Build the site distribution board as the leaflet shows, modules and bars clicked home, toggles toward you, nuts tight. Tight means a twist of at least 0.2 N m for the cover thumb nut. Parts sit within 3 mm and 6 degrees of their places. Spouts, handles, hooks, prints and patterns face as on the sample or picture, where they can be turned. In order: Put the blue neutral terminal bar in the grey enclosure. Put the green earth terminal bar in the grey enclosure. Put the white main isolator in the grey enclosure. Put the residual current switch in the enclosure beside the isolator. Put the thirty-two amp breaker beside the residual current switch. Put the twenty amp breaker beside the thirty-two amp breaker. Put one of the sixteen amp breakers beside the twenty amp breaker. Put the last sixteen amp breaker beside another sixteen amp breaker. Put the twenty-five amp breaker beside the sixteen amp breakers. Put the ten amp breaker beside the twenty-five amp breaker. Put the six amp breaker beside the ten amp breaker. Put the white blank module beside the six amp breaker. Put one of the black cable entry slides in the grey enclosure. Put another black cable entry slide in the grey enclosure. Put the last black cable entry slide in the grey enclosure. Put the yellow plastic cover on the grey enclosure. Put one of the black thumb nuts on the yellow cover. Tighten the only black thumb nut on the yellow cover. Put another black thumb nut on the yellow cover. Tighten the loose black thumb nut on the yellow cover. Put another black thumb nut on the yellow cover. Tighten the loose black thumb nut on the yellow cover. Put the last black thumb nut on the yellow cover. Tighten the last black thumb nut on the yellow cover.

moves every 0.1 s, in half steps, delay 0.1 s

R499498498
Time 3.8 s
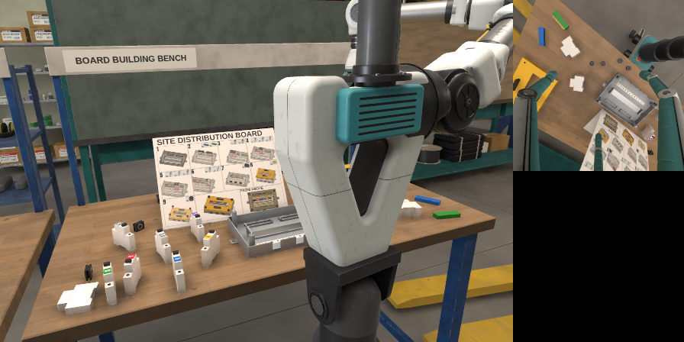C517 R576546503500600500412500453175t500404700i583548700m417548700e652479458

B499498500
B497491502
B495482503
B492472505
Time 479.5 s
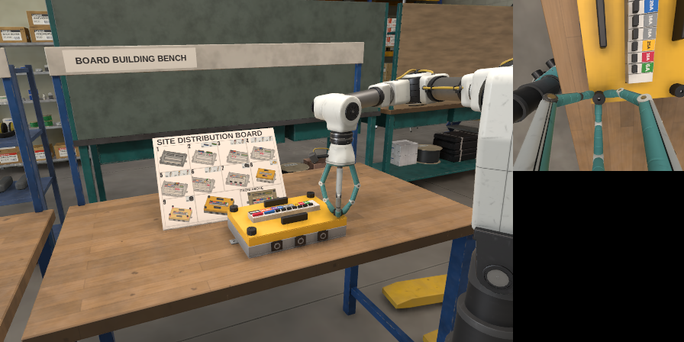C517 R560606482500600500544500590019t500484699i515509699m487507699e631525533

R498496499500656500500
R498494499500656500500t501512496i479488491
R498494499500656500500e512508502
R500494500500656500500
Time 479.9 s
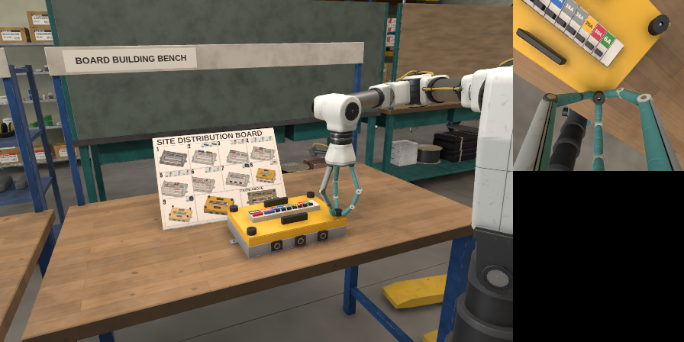C517 R560606482500600499596500528019t500484699i515508699m487508699e632527533

R500494500502654501500
R500496500501654498500e509502502
R501496498501654498500i477488490
R501494498501654498500
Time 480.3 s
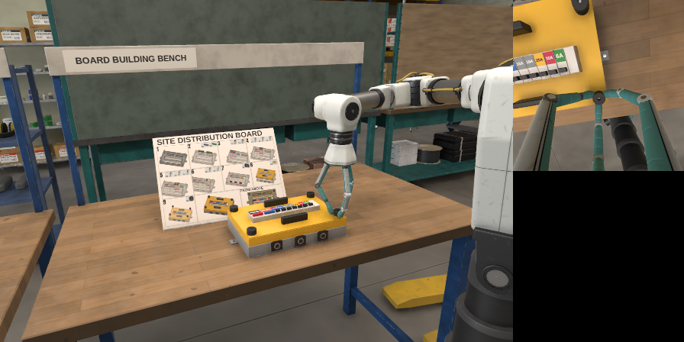C517 R560606482500600499585500448019t500484699i515508699m487507699e632527533

R501494498500654500500t501513496i478489491
R502494497500654500500
R502494497500654500500e506506499
R502494497501654498500
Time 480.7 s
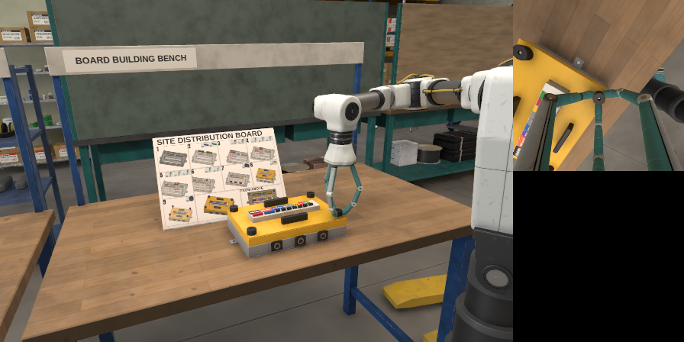C517 R560606482499600500519500402019t500484699i515508699m487507699e633529533

R502494497501652498500
R501494496500636500500
R502494494500612500500
R502494494500574500500
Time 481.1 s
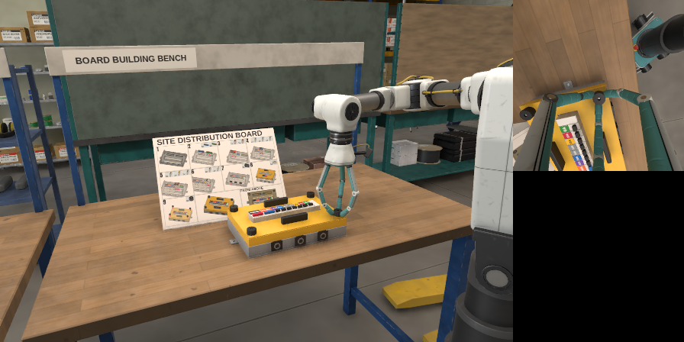C517 R560606482500600500447500415019t500484699i515508699m487507699e633531533

hold
hold
hold
hold
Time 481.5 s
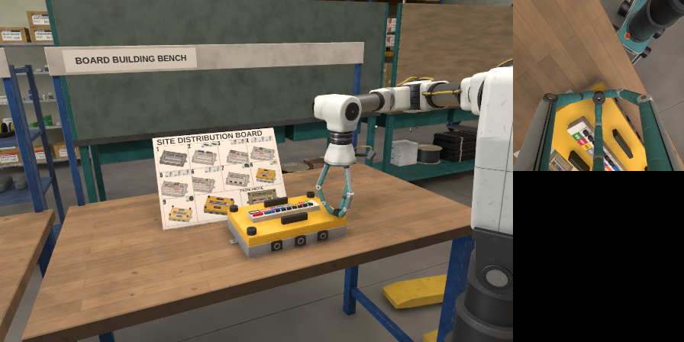C517 R560606482500600500433500426019t500484699i515508699m487507699e632531533

hold
R501498496500500500500
hold
hold
hold
R500498497500500500500
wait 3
Rt501512496i479489492m520492492
R501496496500494500500t500506499i490495497m510496497
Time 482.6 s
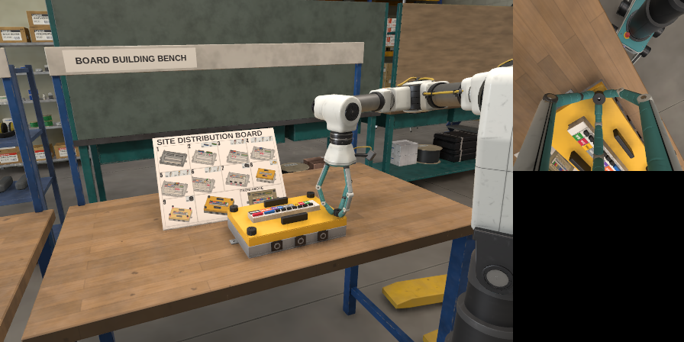C517 R560606483500600500433500426019t500484699i515508699m488507699e632531533

R502494494500484500500t500499500i500500501m500500501
R502494494500466500500i501500500m499501500
R502496494500446500500t500499499i501501499m499501499
R501496496500414500500t500499500i502501499m500502499
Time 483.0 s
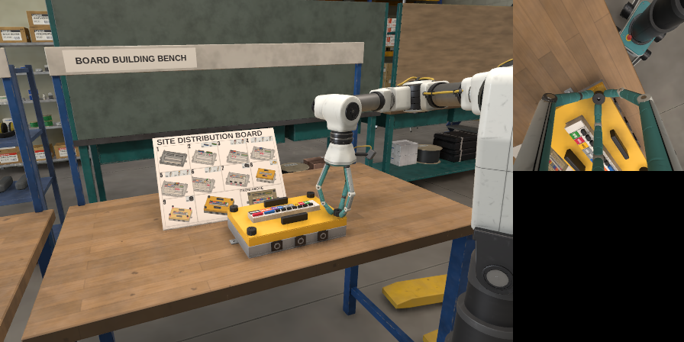C517 R560606482500600500444500417023t500482699i516509699m484508700e633531533

R501498496500384500500t500497500i503502500m499502499
R500498497500364500500t500497500i502501500e504488501
R500498497500354500500m498501500
R500498497500350500500t500499500m497502500
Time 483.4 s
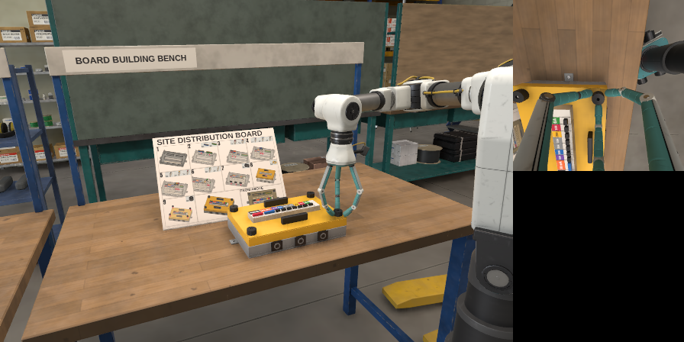C517 R560606482500600500506500400029t500479699i519511699m483510699e632530533

R500498497500348500500t500499501i500500501
R500498497502348501500i501500501
R500498497502348501500t500499500e506490502
R500498497502348501500
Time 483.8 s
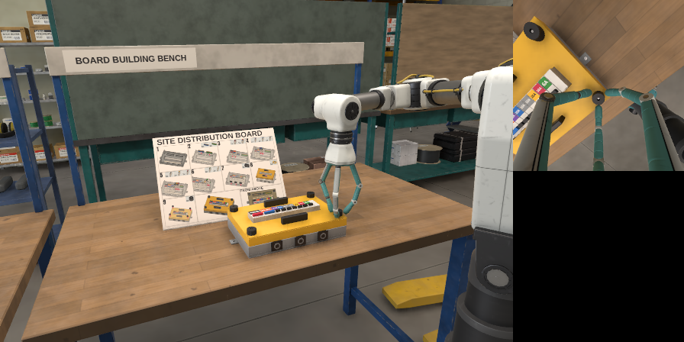C517 R560606482500600500577500436032t500478700i519511699m481512699e632529533

R500496497500348500500i500501500
R500498497500348500500
R500498497500348500500e506490502
R500498497500350500500
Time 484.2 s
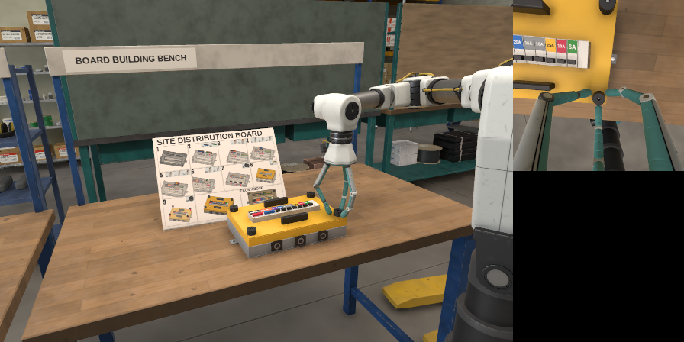C517 R560606482500600500599500513032t500477699i519512699m481512699e632527533

R500498497500350500500
R500498497500348500500
R501498498500348500500e504488501
R501498498500348500500
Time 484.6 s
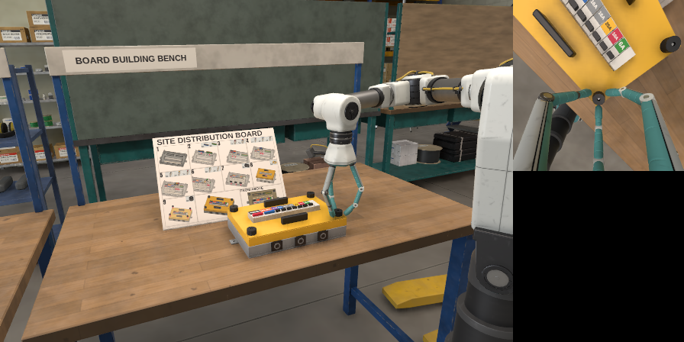C517 R560606482500600500559500581032t500477699i519512699m481512699e632526533

R501498496500348500500
R501498496500348500500
R500498497500348500500
R500498497500348500500
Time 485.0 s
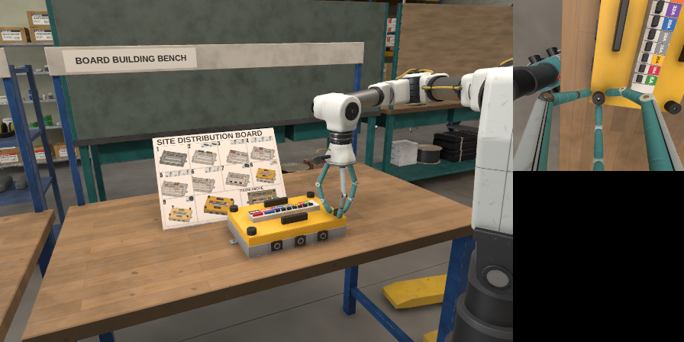C517 R560606482500600500481500598032t500477699i519512699m481512699e631525533

R500498497500348500500e504490501
R500498497500348500500
R500496497500352500500
R500496497500368500500
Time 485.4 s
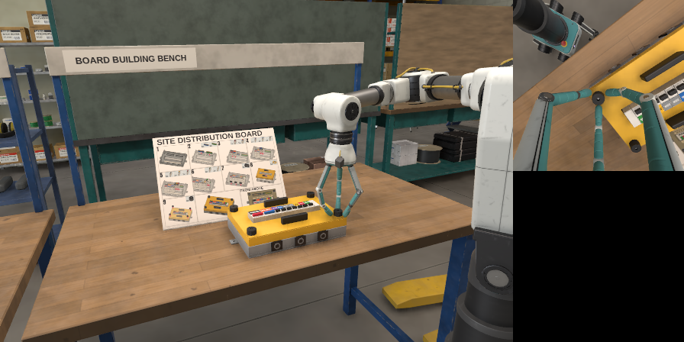C517 R560606482500600500416500554032t500477699i519512699m481512699e631523533

R501498498500386500500
R501498498500402500500
R501498496500414500500
R501498496500438500500
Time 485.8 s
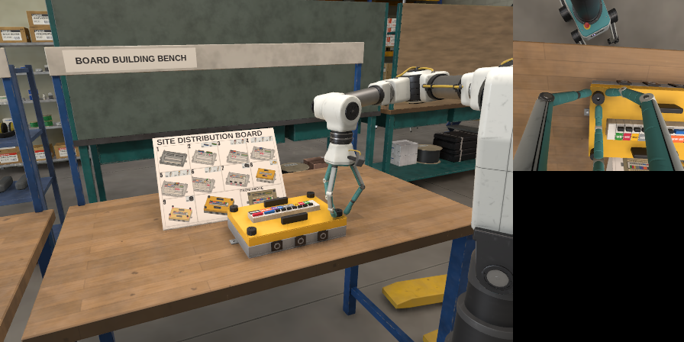C517 R560606482500600500400500499032t500477699i519512699m481512699e631523533

hold
hold
hold
hold
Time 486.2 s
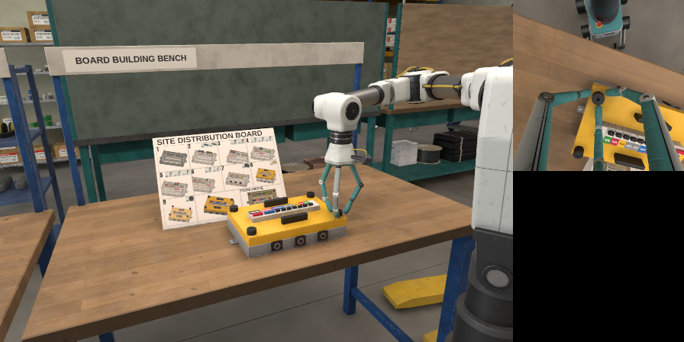C517 R560606482500600500401500484032t500477699i519512699m481512699e631523533

hold
R500498497500504500500t500502500i498498500m501499500
R500498497500508500500t500505500i496497500m503498500
R500498497500514500500i496497500e503494500
R500498497500522500500t500505500i496498500m503498500
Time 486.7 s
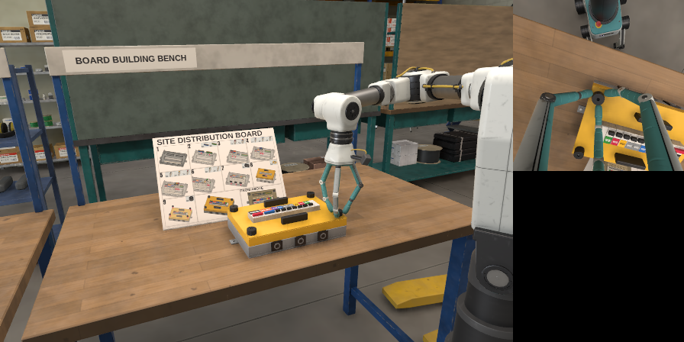C517 R560606482500600500401500487025t500481699i516509699m483510699e631523533

R500498497500540500500t500499500i496498500m503498500
R500498497500564500500t500499500i495498500m503498500
R500498497500594500500t500504499i496498499
R501498498501620498500t500511497i489494495m510494496
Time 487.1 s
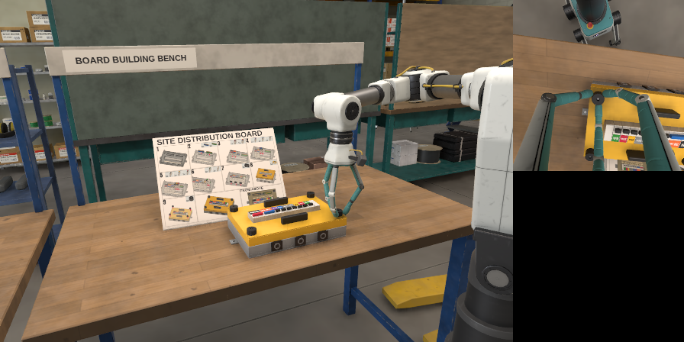C517 R560606482500600500401500516022t500482699i514507700m485510700e631523533

R501498498501636498500t500513496i485493493m514491494
R501498498503644500500i484494494e504504501
R500496497502648501500t500512496i481493493m514489494
R501496498502650501500t500513495i479493492m516487493
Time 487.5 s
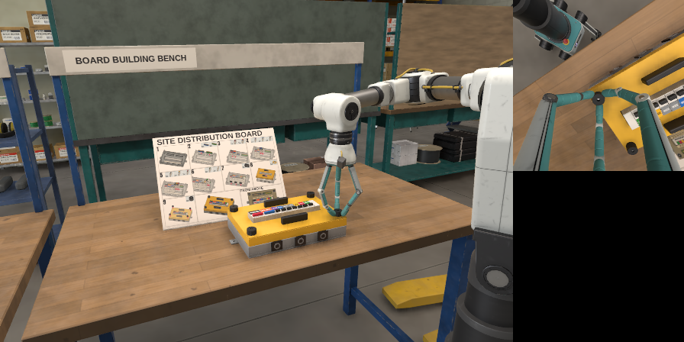C517 R560606482500600500438500579019t500484699i514505699m486510699e631524533

R501496498500650500500t500515495i477492491m518486492
R501496498500650500500e507502501
R501496498500650500500
R501496498500650500500i477493491
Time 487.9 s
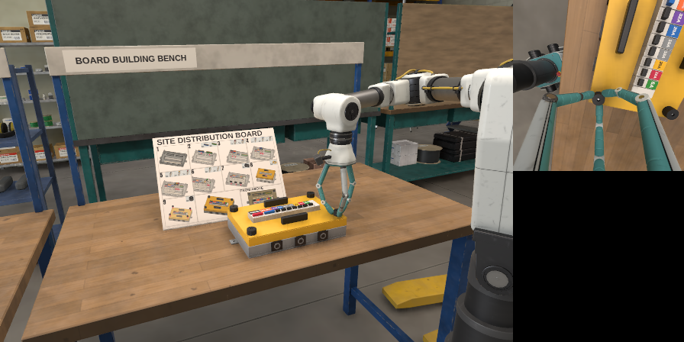C517 R560606482500600500514500599019t500485698i514505699m486510699e631525533

R502496497500648500500
R502496497500648500500
R502496497500648500500
R502496497500650500500i476494491e506502499
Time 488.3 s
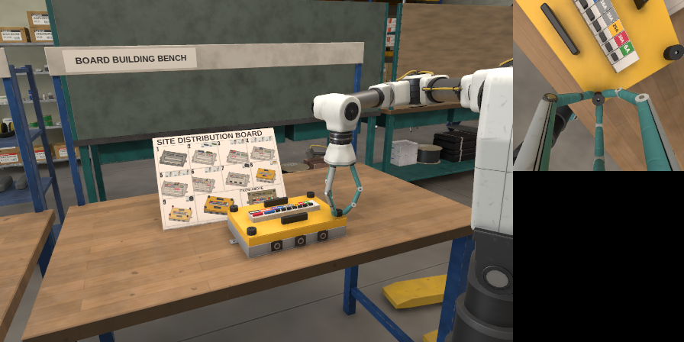C517 R560606482500600500581500559019t500485698i514506699m486510699e632527533

R501496496500650500500
R501496496500650500500
R502496494500650500500
R502496494500648500500
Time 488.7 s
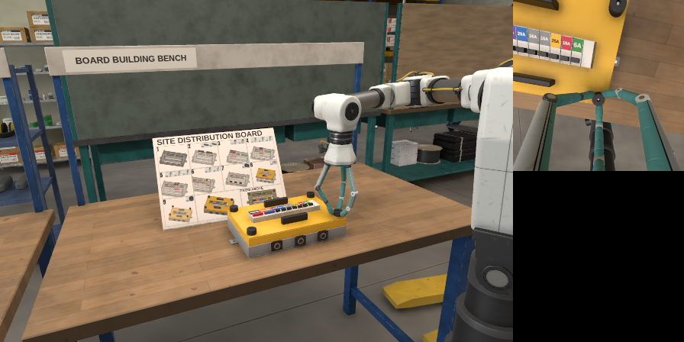C517 R560606483500600500598500483018t500485698i513506699m486510699e633527533

R501496493500648500500
R499496494500648500500e501504498
R499496494500650500500
R499496494500650500500
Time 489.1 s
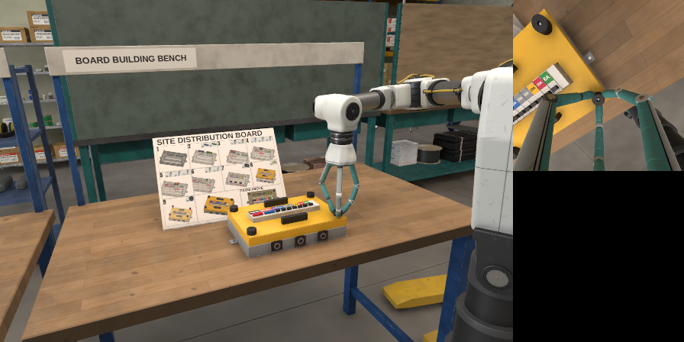C517 R560606483500600500556500417018t500485698i513506699m486510699e633529533

R499496494500650500500i476495491
R497496495500646500500
R497496495500630500500
R497496495500612500500e503504500
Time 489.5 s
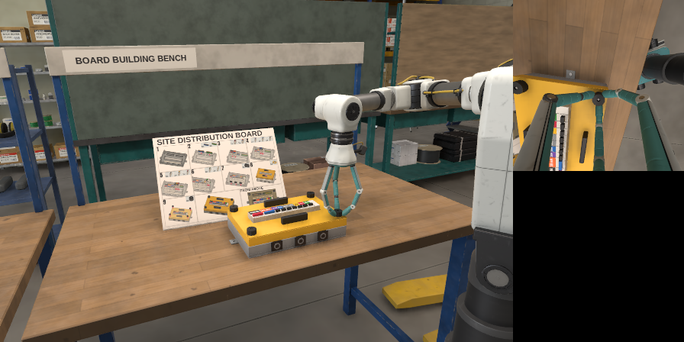C517 R560606482500600500482500402019t500485698i513507699m486510699e632531533

R497494495500596500500
R497494498500586500500
R497494498500562500500
hold
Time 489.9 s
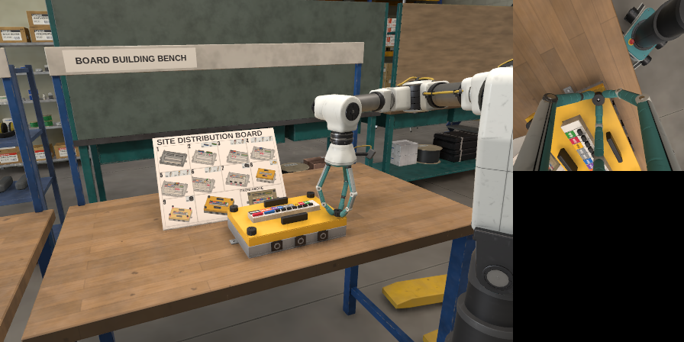C517 R561606482500600500438500421019t500485698i513507699m486510699e632531533

hold
hold
R497496498
hold
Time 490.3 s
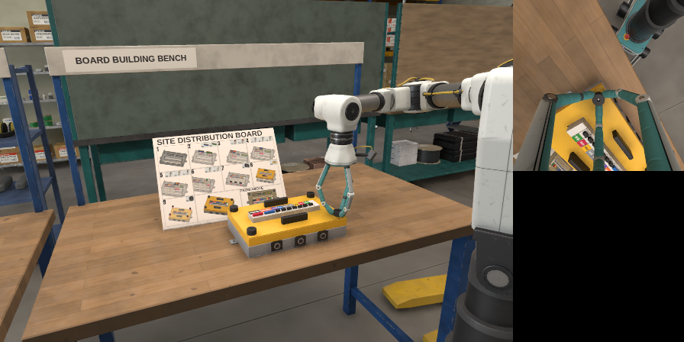C517 R561606482500600500433500426019t500485698i513507699m486510699e632531533

R497496498502498501500t500510497i482495494m515490494
R497496498502494501500t500504499i494499498m505497498
R497496498502486501500t500499500i500501500m499500500
R497496498500468500500t500499500i501501500m499501500
R497496498500446500500t500499500i501501500m499501500
